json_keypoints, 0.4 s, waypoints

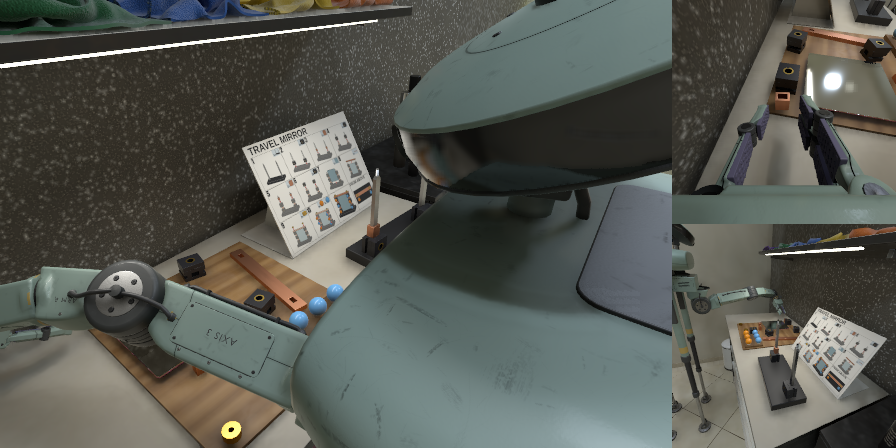R 871 103 78, 8 -85 -52, -99 -12 4, 38. Base. Camera 113 278 625, 51 -70 -50, -81 -59 1
{"arm": {"points": [860.5, 204.7, 140.8, 899.5, 106.3, 77.1, 841.7, 99.1, 79.4]}, "base": [0.0, 0.0, 0.000]}

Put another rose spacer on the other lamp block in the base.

{"arm": {"points": [866.4, 151.9, 98.2, 907.0, 51.7, 38.5, 849.5, 45.1, 38.6]}, "base": [-0.2, -0.2, 0.000]}
